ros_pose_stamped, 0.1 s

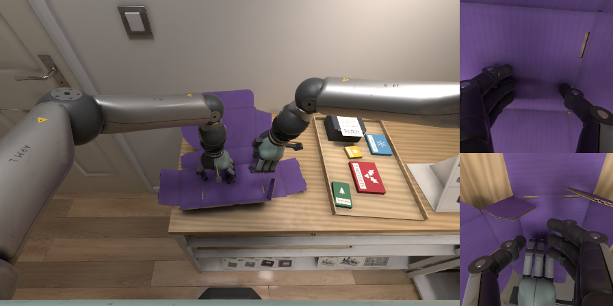R 552 -91 902, 14 27 -95, -98 -10 -17, 29, tips 0 -24 145, 23 23 146, 0 23 147, -23 23 146. L 543 46 820, 0 -1 -100, -9 100 -1, 60, tips 0 41 145, 23 -40 146, 0 -37 147, -23 -40 147. Base. Head 0 53. Camera 128 -1 1506, 60 0 -80, 0 -100 0
right_pose: {position: {x: 0.5522, y: -0.0910, z: 0.9025}, orientation: {x: -0.742, y: 0.652, z: 0.038, w: 0.150}}
right_gripper: {position: 0.0288}
right_thumb: {thumb_x: 0.0000, thumb_y: -0.0235, thumb_z: 0.1449}
right_index: {index_x: 0.0230, index_y: 0.0229, index_z: 0.1464}
right_middle: {middle_x: 0.0000, middle_y: 0.0230, middle_z: 0.1466}
right_ring: {ring_x: -0.0230, ring_y: 0.0226, ring_z: 0.1462}
left_pose: {position: {x: 0.5430, y: 0.0459, z: 0.8204}, orientation: {x: -0.047, y: 0.999, z: -0.003, w: 0.001}}
left_gripper: {position: 0.0603}
left_thumb: {thumb_x: 0.0000, thumb_y: 0.0406, thumb_z: 0.1452}
left_index: {index_x: 0.0230, index_y: -0.0397, index_z: 0.1465}
left_middle: {middle_x: 0.0000, middle_y: -0.0374, middle_z: 0.1465}
left_ring: {ring_x: -0.0230, ring_y: -0.0398, ring_z: 0.1467}
base: {forward: 0.0000, left: 0.0000, turn_left: 0.000}
head: {pan: 0.000, tilt: 0.920}

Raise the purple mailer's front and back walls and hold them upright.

right_pose: {position: {x: 0.5396, y: -0.1048, z: 0.9150}, orientation: {x: -0.724, y: 0.663, z: 0.070, w: 0.178}}
right_gripper: {position: 0.0296}
right_thumb: {thumb_x: 0.0000, thumb_y: -0.0245, thumb_z: 0.1449}
right_index: {index_x: 0.0230, index_y: 0.0224, index_z: 0.1467}
right_middle: {middle_x: 0.0000, middle_y: 0.0232, middle_z: 0.1470}
right_ring: {ring_x: -0.0230, ring_y: 0.0222, ring_z: 0.1461}
left_pose: {position: {x: 0.5408, y: 0.0488, z: 0.8107}, orientation: {x: -0.045, y: 0.999, z: 0.003, w: -0.004}}
left_gripper: {position: 0.0454}
left_thumb: {thumb_x: 0.0000, thumb_y: 0.0371, thumb_z: 0.1452}
left_index: {index_x: 0.0230, index_y: -0.0375, index_z: 0.1466}
left_middle: {middle_x: 0.0000, middle_y: -0.0370, middle_z: 0.1468}
left_ring: {ring_x: -0.0230, ring_y: -0.0336, ring_z: 0.1468}
base: {forward: -0.0001, left: 0.0000, turn_left: 0.000}
head: {pan: 0.003, tilt: 0.920}
